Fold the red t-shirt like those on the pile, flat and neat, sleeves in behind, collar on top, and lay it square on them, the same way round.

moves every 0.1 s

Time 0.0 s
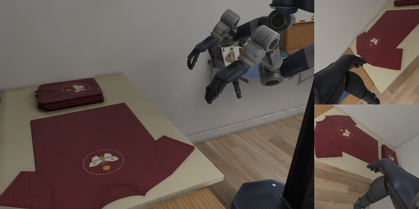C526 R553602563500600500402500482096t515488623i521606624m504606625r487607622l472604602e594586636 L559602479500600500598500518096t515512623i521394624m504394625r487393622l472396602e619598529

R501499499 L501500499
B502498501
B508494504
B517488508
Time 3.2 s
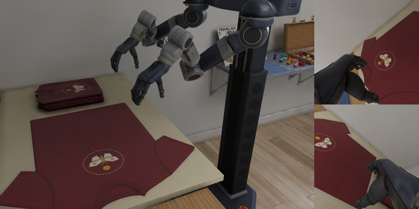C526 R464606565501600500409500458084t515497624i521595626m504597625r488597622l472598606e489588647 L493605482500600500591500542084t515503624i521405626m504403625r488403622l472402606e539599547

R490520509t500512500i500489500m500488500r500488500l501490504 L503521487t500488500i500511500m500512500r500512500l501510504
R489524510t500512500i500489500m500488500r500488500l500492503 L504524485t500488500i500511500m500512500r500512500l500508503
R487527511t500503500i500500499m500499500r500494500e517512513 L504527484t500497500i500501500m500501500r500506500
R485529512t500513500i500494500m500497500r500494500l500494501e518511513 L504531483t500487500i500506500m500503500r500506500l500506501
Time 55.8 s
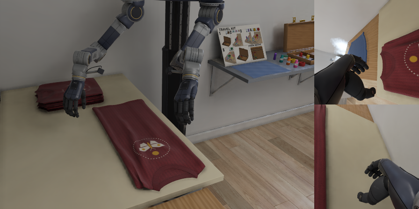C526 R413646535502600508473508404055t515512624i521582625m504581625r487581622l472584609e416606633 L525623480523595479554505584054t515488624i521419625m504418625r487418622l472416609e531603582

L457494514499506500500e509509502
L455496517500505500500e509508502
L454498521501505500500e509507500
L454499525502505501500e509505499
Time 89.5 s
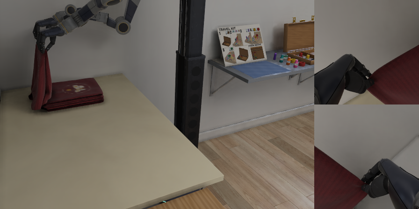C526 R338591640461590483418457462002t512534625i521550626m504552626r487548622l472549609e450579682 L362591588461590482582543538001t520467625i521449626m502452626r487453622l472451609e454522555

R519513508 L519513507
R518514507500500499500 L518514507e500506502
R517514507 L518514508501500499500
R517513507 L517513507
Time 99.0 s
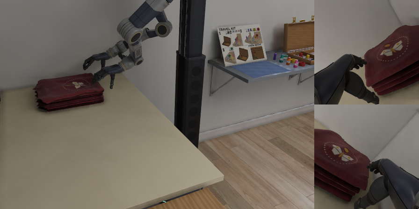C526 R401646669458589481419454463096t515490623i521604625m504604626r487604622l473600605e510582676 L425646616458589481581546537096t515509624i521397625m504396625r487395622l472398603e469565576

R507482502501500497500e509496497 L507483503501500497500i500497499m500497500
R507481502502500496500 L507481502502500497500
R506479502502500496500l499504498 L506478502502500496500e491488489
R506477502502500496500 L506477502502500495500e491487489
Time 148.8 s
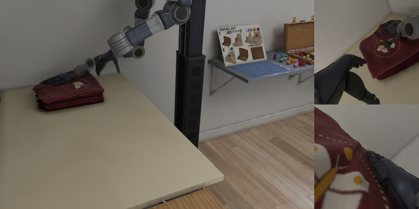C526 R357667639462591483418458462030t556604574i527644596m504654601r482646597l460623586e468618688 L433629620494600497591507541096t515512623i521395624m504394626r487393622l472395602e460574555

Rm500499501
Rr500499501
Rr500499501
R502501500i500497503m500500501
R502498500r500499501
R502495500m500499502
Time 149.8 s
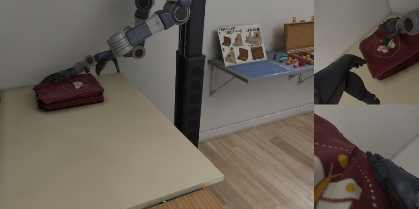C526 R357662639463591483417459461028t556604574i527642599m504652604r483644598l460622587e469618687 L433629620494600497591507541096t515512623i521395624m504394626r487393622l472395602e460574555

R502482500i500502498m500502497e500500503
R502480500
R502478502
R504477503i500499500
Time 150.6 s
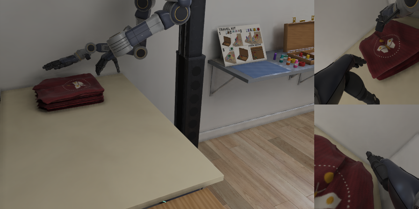C526 R360643642463591483417459461028t556604574i527640601m504654602r482645597l460622587e472619688 L433629620494600497591507541096t515512623i521395624m504394626r487393622l472395602e460574555

R509481507m500500499
R508483507i500499500m500499501
R507487506i500503496
R506491504
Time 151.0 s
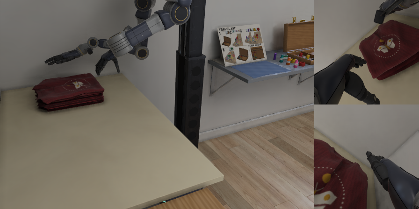C526 R363637645463591483417459461028t556604574i526640602m504654602r482645597l460622587e475619687 L433629620494600497591507541096t515512623i521395624m504394626r487393622l472395602e460574555

R503495502
hold
R501499500i500499500
Ri500503496
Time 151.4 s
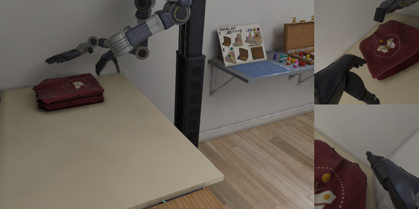C526 R364636645463591483417459461027t556604574i526639602m504653602r482645597l460622587e475619687 L433629620494600497591507541096t515512623i521395624m504394626r487393622l472395602e460574555

hold
hold
hold
Ri500499500
Ri501502497
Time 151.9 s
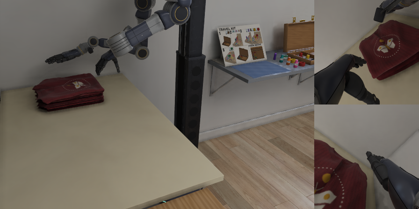C526 R364636645463591483417459461028t556604574i526640601m504653602r482645597l460622587e475619687 L433629620494600497591507541096t515512623i521395624m504394626r487393622l472395602e460574555

Ri501503496
hold
Ri500504495
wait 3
Ri500499500
Ri501503496
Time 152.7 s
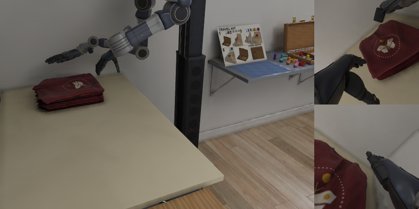C526 R364636645463591483417459461028t556604574i526640601m504653602r482645597l460622586e475619687 L433629620494600497591507541096t515512623i521395624m504394626r487393622l472395602e460574555

hold
hold
Ri500503496
Ri500499500
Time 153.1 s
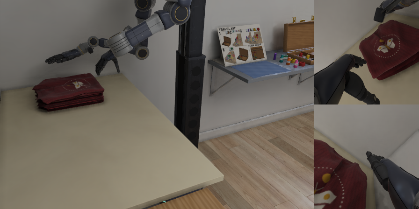C526 R364636645463591483417459461028t556604574i527641601m504653602r482645597l460622586e475619687 L433629620494600497591507541096t515512623i521395624m504394626r487393622l472395602e460574555

Ri500503496
Rl500501499
Rl500502498
hold
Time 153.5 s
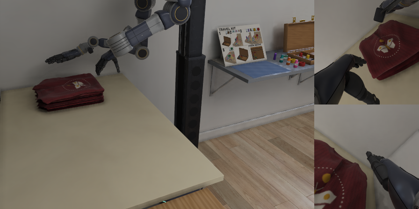C526 R364636645463591483417459461028t556604574i526641600m504653602r482645597l460623585e475619687 L433629620494600497591507541096t515512623i521395624m504394626r487393622l472395602e460574555

Ri500499500l499502498
Ri500503496
hold
Rl500499501
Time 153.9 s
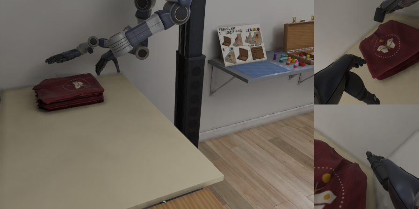C526 R364636645463591483417459461028t556604574i526641600m504653602r482645597l460624584e475619687 L433629620494600497591507541096t515512623i521395624m504394626r487393622l472395602e460574555

hold
Ri500499500
Ri501502497
Ri501503496
hold
Ri500504495
hold
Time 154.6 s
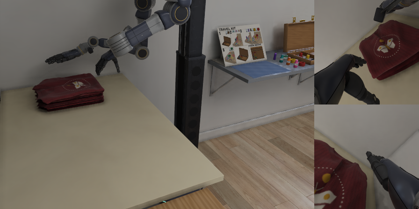C526 R364636645463591483417459461028t556604574i526641601m504653602r482645597l460623585e475619687 L433629620494600497591507541096t515512623i521395624m504394626r487393622l472395602e460574555

hold
R505498502
R510497505501500499500i500499500
R514497508501500497500i500503496
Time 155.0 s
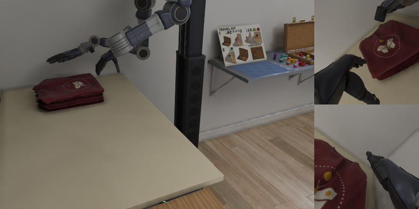C526 R366635647464592484417461461027t556604574i526639602m504653602r482645597l460623585e477619687 L433629620494600497591507541096t515512623i521395624m504394626r487393622l472395602e460574555

R517497509501500497500
R520496511502500497500
R522496513502500496500i501503496
R524496513502500495500i500499500
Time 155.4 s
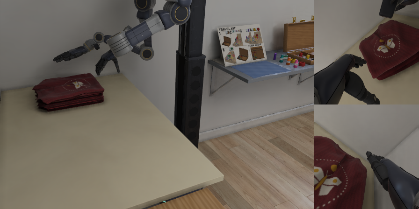C526 R375634652469594486415466460028t556604574i526641601m504653602r482645597l460623585e484620684 L433629620494600497591507541096t515512623i521395624m504394626r487393622l472395602e460574555

R525496514502500495500i501503496
R526495516502500495500
R527495515502500495500
R527495516503500495500
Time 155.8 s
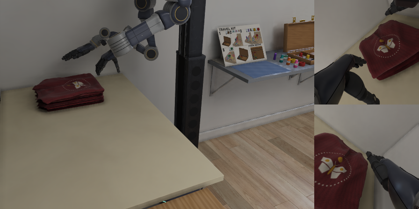C526 R387632659476596489412474459028t556604574i527641600m504653602r482645597l460623585e491619681 L433629620494600497591507541096t515512623i521395624m504394626r487393622l472395602e460574555

R527495515503500495500i500499500
R527496515502500495500i500503496
R526496515502500495500
R524496514502500495500
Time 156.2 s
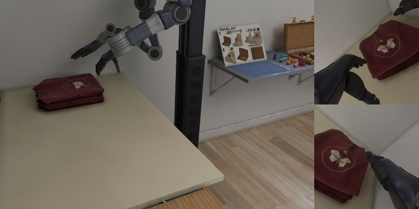C526 R399631666483598492411481459028t556604574i526641601m504653602r482645597l460623585e498618677 L433629620494600497591507541096t515512623i521395624m504394626r487393622l472395602e460574555

R522496513502500495500
R520496512502500496500i500499500
R517497510502500497500i500503497
R514498508501500497500
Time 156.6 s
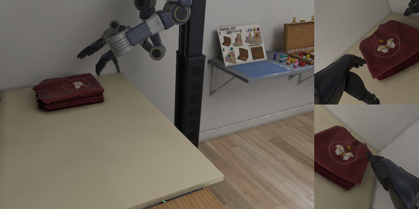C526 R407629671488599495410487458028t556604574i526641601m504653602r482645597l460623585e502617674 L433629620494600497591507541096t515512623i521395624m504394626r487393622l472395602e460574555

R511498506501500497500
R507498503i500500499
Ri500500499
Ri500500499
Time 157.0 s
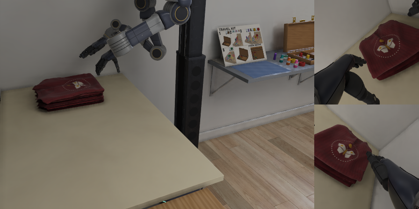C526 R409629672490599495410489458028t556604574i526640601m504653602r482645597l460623585e502617674 L433629620494600497591507541096t515512623i521395624m504394626r487393622l472395602e460574555

Ri501503496
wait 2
Ri500503496
Rt512491506i499498502m500497503r500499501
Rt522465523i497486513m500486512r501493507l501498502
Rt511435540i496476518m500472519r503484513l504496505
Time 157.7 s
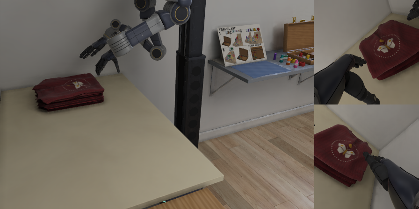C526 R409629672490599495410489458034t569592582i525634607m504648607r483643600l460623585e502617674 L433629620494600497591507541096t515512623i521395624m504394626r487393622l472395602e460574555

Rt475415544i496476515m500467516r504476517l507490511
Rt445420528i497481510m500474511r503476514l511482516
Rt453449509i499491504m500483504r502483509l508487511
Rt470474498m500490502r501487506
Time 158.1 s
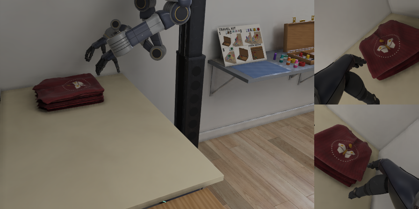C526 R409629672490599495410489458096t529498626i521607624m505612625r487615618l471607601e502617674 L433629620494600497591507541096t515512623i521395624m504394626r487393622l472395602e460574555

Rt486490497l501498502
hold
R501497500e499497497 L501497500
R501492500e499492497 L501491500e500492500
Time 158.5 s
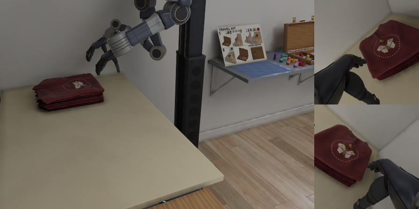C526 R409628672490599495410489458096t515488623i521606624m505607625r487607622l471604602e502617673 L433629620494600497591507541096t515512623i521395624m504394626r487393622l472395602e460574555

R501485500e499485499 L501485500e500485499
R501479500e499481501 L501479500e500480499
R501474500e497480503 L501474500e500478499
R501474500e497480502 L502475500e500478499
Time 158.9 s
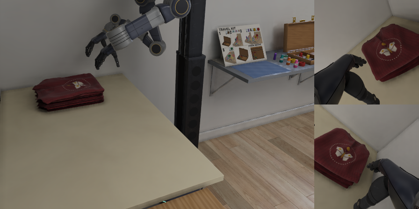C526 R409620672490599495410489458096t515488623i521606624m505607625r487607622l472604602e501609673 L433619620493600497591507541096t515512623i521395624m504394626r487393622l472395602e460566555

R501476500e498480501 L501477500e500478499
R501479500e499480501 L501479499e500479500
R501480500e500480500 L501480500e500480500
R502479500e500480500 L501479500e500480500
